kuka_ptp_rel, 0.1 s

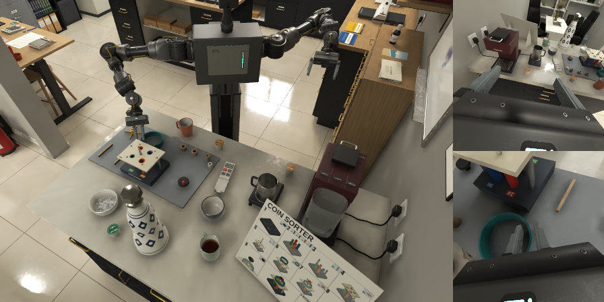R joints 109 105 -135 131 -24 -26 -93, 398 -488 55, 70 8 -71, 12 -99 0, 24. L joints 80 128 -62 144 -24 16 -79, 338 432 361, 84 -41 -36, -46 -88 -8, 110. Torso joints 807. Base. Camera 1453 -108 1090, -67 5 -74, 8 100 0

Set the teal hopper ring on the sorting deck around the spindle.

R: PTP_REL {A1 -1.53, A2 -0.85, A3 -0.79, A4 -0.39, A5 2.71, A6 -0.16, A7 -0.85}
L: PTP_REL {A1 0.10, A2 0.06, A3 -0.28, A4 0.04, A5 0.06, A6 -0.04, A7 -0.19}
SET_torso({t1 0.9})
